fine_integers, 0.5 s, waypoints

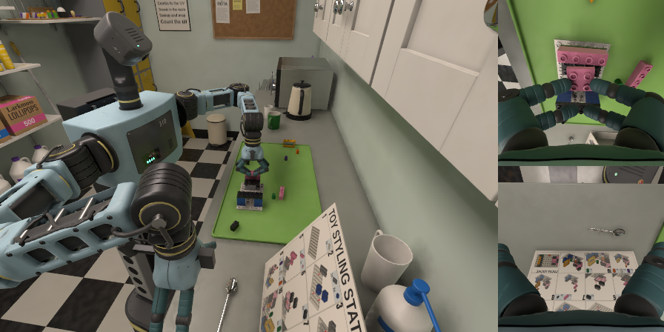R 467 -352 222, 0 0 -100, -25 97 0, 112, tips 19 -95 113, 19 94 113, -19 94 113, -19 -94 113. L 374 192 81, 5 -16 -99, 94 34 -1, 20, tips 19 17 109, 19 -18 109, -19 -11 106, -19 11 106. Base. Camera 646 -520 636, -31 77 -55, 93 37 0
46669,-35163,22175,-4026,31132,-13,11170,1856,-9457,11259,1857,9418,11331,-1857,9417,11332,-1857,-9419,11330,37401,19236,8080,17220,24639,-1482,1975,1861,1745,10916,1857,-1850,10930,-1857,-1099,10606,-1857,1082,10565,0,0,0

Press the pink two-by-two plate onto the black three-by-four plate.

46629,-35134,22216,-4020,31096,-4,11170,1857,-9459,11256,1857,9448,11306,-1857,9446,11307,-1857,-9449,11306,37587,18233,5680,17762,24160,-1566,506,1861,1305,10620,1857,-1250,10580,-1857,-1196,10660,-1857,1282,10665,78,-76,-5
